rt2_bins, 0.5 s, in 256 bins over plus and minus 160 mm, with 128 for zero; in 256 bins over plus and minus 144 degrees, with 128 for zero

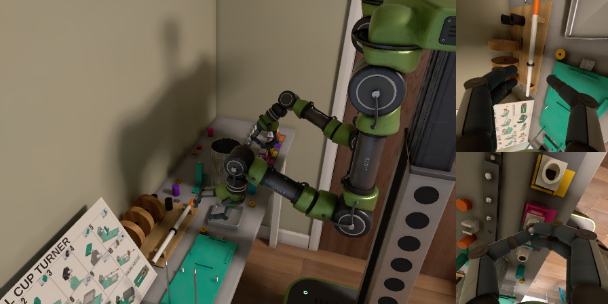R 430 -313 883, 8 3 -100, -93 -35 -9, 2, tips 0 -10 130, 12 11 131, -12 7 130. L 507 202 929, 71 0 -71, -71 0 -71, 47, tips 0 33 145, 12 -31 147, -12 -31 147. Base. Camera 157 1104 1751, 25 -81 -53, -95 -30 2

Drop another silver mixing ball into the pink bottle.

0 128 128 128 128 128 128 240 128 124 129 128 133 130 128 130 128 128 128 128 128 128 128 159 128 128 128 128 128 128 128 128 128 128 128 128
